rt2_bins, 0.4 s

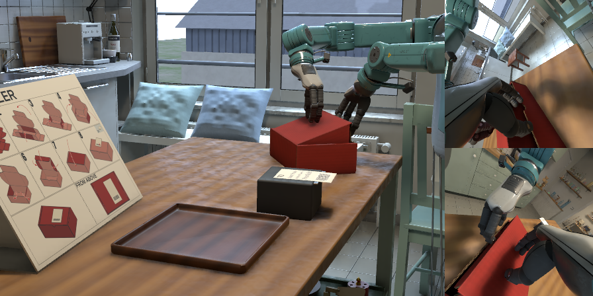R 542 -23 976, 0 0 -100, 2 100 0, 43, tips 15 18 124, 21 76 126, 4 76 125. L 462 27 947, 31 2 -95, -6 100 0, 44, tips 15 -17 124, 21 -76 126, 4 -77 126. Base. Camera 1079 1603 1253, -18 -96 -21, -98 18 0

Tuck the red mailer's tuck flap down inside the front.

0 128 128 127 128 128 128 140 128 128 128 128 128 128 128 128 128 111 129 137 128 134 140 137 128 128 128 128 128 128 129 129 128 128 128 128
